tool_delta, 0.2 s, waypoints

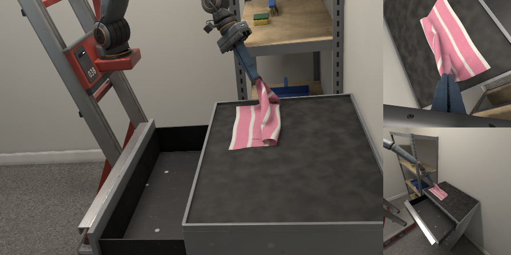R 135 494 1374, 34 82 -46, -50 57 65, 2. Camera 1570, -6 43 90, 99 14 0

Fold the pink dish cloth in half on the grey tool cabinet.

R519535510500500500501
